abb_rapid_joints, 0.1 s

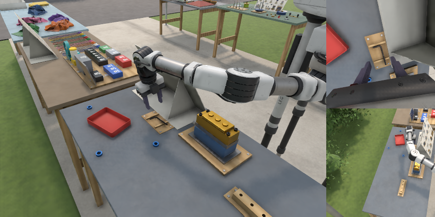R joints 12 101 96 66 68 91 14, 649 -453 110, -17 1 -99, -98 3 17, 55. Torso joints 609. Base. Camera 1080 206 639, -48 -66 -58, -81 59 0
MoveAbsJ [12.5,100.6,96.4,66.3,68.2,91.2,13.9], vmax, fine, tool0;
g_MoveTo 54.9;
Set_torso [609.4];
Set_base [0.0,0.0,0.0];

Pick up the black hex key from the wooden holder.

MoveAbsJ [13.1,99.3,97.3,67.1,68.9,89.1,10.4], vmax, fine, tool0;
